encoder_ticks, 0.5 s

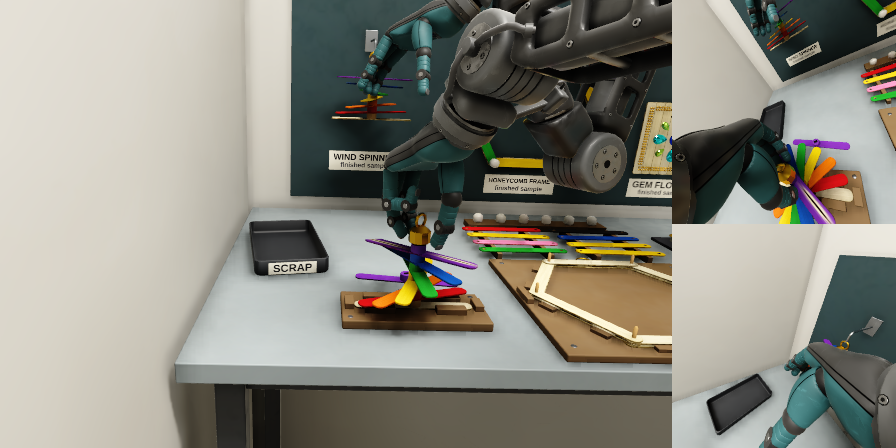R joints 11 -8 -19 136 -31 -110 53, 466 -158 268, 29 26 -92, 67 -74 0, 96, tips 15 -12 123, 21 106 124, 4 106 125, -13 107 122. L joints 74 50 -98 117 60 -42 20, 450 76 111, -1 1 -100, -56 83 1, 35, tips 15 -22 124, 24 -71 125, 7 -72 125, -10 -40 66. Torso joints 391. Camera 570 639 300, -3 -95 -31, -100 2 3
2172,1958,1832,3600,1692,796,2651,96,15,-12,123,21,106,124,4,106,125,-13,107,122,2893,2618,931,3379,2725,1569,2276,35,15,-22,124,24,-71,125,7,-72,125,-10,-40,66,391

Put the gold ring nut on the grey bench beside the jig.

2172,1959,1833,3600,1693,796,2651,96,15,-12,123,21,106,124,4,106,125,-13,107,122,2919,2554,938,3209,3246,1493,1481,35,15,-22,124,24,-72,125,7,-73,125,-10,-40,66,391
